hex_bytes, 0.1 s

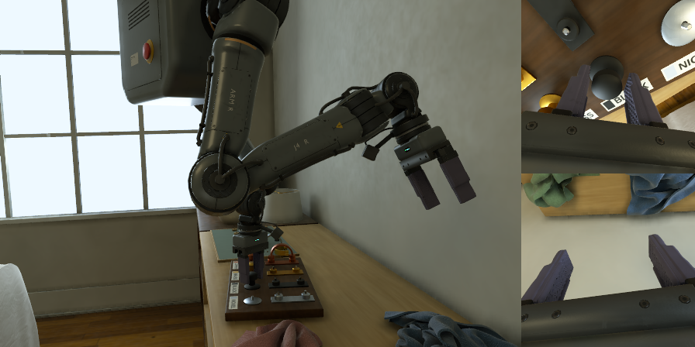R 329 121 714, 39 90 -20, -15 27 95, 94. L -36 392 1096, 0 100 -1, -69 -1 -72, 44. Base. Camera 448, 0 9 100, 100 3 0

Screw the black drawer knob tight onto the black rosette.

8008008008008008000008008008008018026BD887800800800
